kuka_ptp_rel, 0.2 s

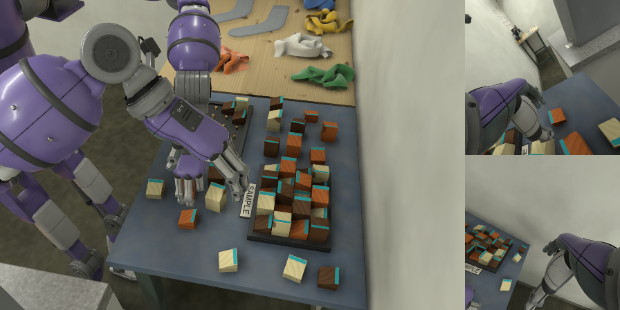R joints 90 39 -56 97 -127 92 -134, 563 -166 309, 0 0 -100, 100 0 0, 96, tips 15 -12 123, 21 106 124, 4 106 125, -13 107 122. L joints 100 24 -110 92 90 -32 -5, 460 -50 99, 0 1 -100, -30 95 1, 51, tips 15 -14 124, 24 -80 126, 6 -80 125, -10 -40 66. Torso joints 515. Base. Camera 732 -508 730, -24 66 -71, 94 34 -1

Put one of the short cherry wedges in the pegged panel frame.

R: PTP_REL {A1 -0.02, A2 0.07, A3 0.03, A4 0.02, A5 0.03, A6 -0.04, A7 -0.03}
L: PTP_REL {A1 -3.78, A2 -3.45, A3 1.53, A4 -5.35, A5 3.35, A6 -0.52, A7 -8.23}
